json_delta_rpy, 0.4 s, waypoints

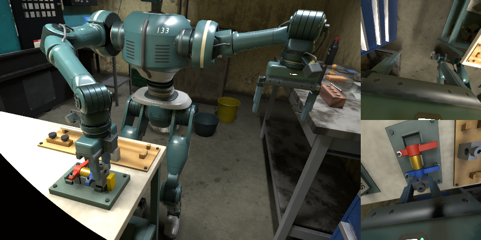R 539 43 76, 0 0 -100, -100 0 0, 36. L 357 468 252, 0 0 -100, 0 -100 0, 110. Base. Camera 936 335 488, -86 -19 -47, -26 96 7

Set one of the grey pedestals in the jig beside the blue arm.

{"right": {"position": {"x": -0.7, "y": -1.1, "z": -12.9}, "rotation": {"roll": 0.5, "pitch": -0.1, "yaw": 0.0}, "grip": 0.27}, "left": {"position": {"x": -0.1, "y": 0.0, "z": 0.0}}, "base": {"forward": -0.1, "left": -0.1, "turn_left": 0.0}}
